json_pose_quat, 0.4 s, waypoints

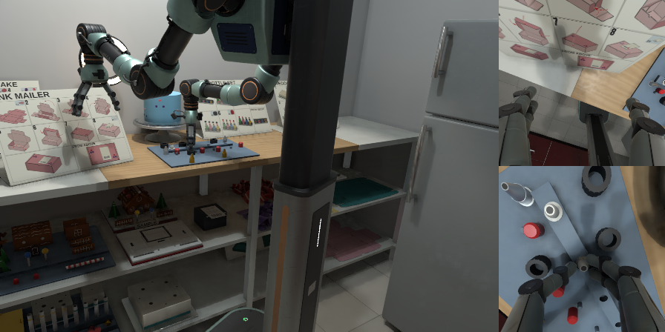R 546 -199 38, 3 -3 -100, 71 -71 5, 15, tips 0 -16 145, 12 14 147, -12 17 147. L 590 196 220, 0 0 -100, 0 -100 0, 126, tips 0 75 145, 12 -74 147, -12 -74 147. Base. Camera -547 890 466, 55 -77 -32, -80 -60 6
{"right": {"position": [0.546, -0.199, 0.038], "rotation": [0.022, 0.924, 0.383, 0.007], "gripper": 0.015, "thumb": [0.000, -0.016, 0.145], "index": [0.012, 0.014, 0.147], "middle": [-0.012, 0.017, 0.147]}, "left": {"position": [0.590, 0.196, 0.220], "rotation": [0.000, 1.000, 0.000, -0.001], "gripper": 0.126, "thumb": [0.000, 0.075, 0.145], "index": [0.012, -0.074, 0.147], "middle": [-0.012, -0.074, 0.147]}, "base": [0.000, 0.000, 0.000]}

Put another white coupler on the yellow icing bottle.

{"right": {"rotation": [0.022, 0.923, 0.383, 0.007], "gripper": 0.007, "thumb": [0.000, -0.014, 0.146], "index": [0.012, 0.012, 0.146], "middle": [-0.012, 0.009, 0.147]}, "left": {"position": [0.590, 0.197, 0.220], "rotation": [0.000, 1.000, 0.000, 0.000]}}
